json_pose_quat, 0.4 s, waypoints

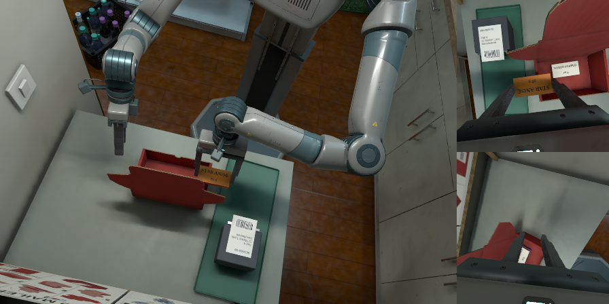R 678 -190 1013, 36 13 -93, -76 -53 -37, 44. L 589 86 983, 21 9 -97, 36 -93 0, 99. Base. Camera 960 188 1909, -44 -10 -89, -51 85 15
{"right": {"position": [0.678, -0.190, 1.013], "rotation": [0.144, -0.866, 0.461, -0.130], "gripper": 0.044}, "left": {"position": [0.589, 0.086, 0.983], "rotation": [0.024, -0.976, -0.183, -0.113], "gripper": 0.099}, "base": [0.000, 0.000, 0.000]}

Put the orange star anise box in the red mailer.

{"right": {"position": [0.678, -0.191, 1.012]}, "left": {"position": [0.636, -0.015, 0.978], "rotation": [0.021, -0.975, -0.186, -0.117], "gripper": 0.096}}
